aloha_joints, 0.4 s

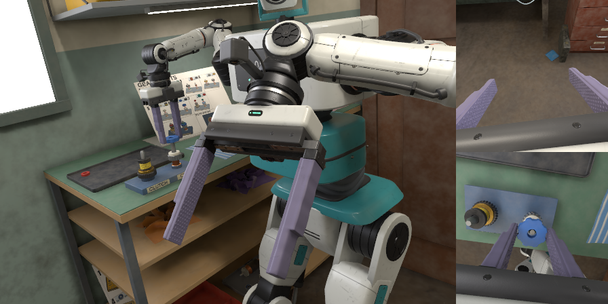R joints 65 128 -61 141 -73 83 -80, 186 -430 126, 0 0 -100, -99 -11 0, 51. L joints 83 67 -68 131 -127 93 -106, 511 319 210, 69 20 -69, 29 -96 0, 128. Torso joints 324. Base. Camera 687 615 429, -53 -78 -31, -79 59 -14
[1.449, 1.172, -1.193, 2.283, -2.222, 1.615, -1.845, 1.00, 1.126, 2.236, -1.057, 2.465, -1.279, 1.457, -1.400, 0.40, 0.324, 0.000, 0.000, 0.000]

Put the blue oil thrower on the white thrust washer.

[1.449, 1.172, -1.193, 2.283, -2.222, 1.615, -1.845, 1.00, 1.118, 2.236, -1.093, 2.474, -1.311, 1.424, -1.396, 0.35, 0.324, 0.000, 0.000, 0.000]
